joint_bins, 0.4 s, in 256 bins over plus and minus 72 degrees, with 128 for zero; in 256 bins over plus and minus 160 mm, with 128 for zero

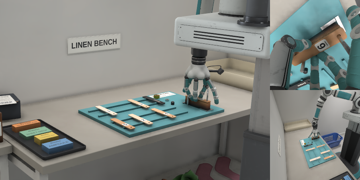R joints 47 65 97 0 18 -124, 403 -365 56, 0 0 -100, 22 98 0, 17, tips 0 -25 146, 89 -29 145, 8 10 146, -8 10 147, -100 -32 140. Torso joints 860. Camera -512 1264 596, 59 -77 -27, -79 -61 3

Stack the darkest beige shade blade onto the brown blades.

128 128 128 128 128 128 33 128 118 132 128 128 128 129 135 131 127 136 131 128 128 128 128
